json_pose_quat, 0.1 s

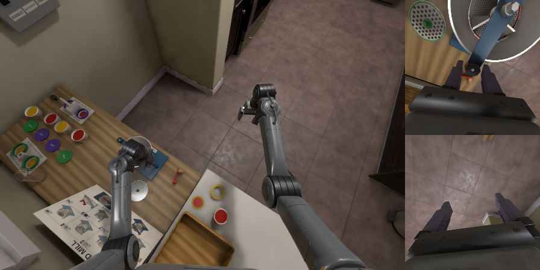R 608 -220 270, 0 0 -100, 0 100 0, 94. L 387 288 165, 0 0 -100, 97 -25 0, 41. Base. Camera 216 2 1013, 36 2 -93, 4 -100 0
{"right": {"position": [0.608, -0.220, 0.270], "rotation": [0.000, 0.000, -1.000, 0.000], "gripper": 0.094}, "left": {"position": [0.387, 0.288, 0.165], "rotation": [0.000, -0.790, -0.613, 0.003], "gripper": 0.041}, "base": [0.000, 0.000, 0.000]}

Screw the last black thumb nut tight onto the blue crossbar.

{"left": {"rotation": [0.000, -0.625, -0.780, 0.002]}}
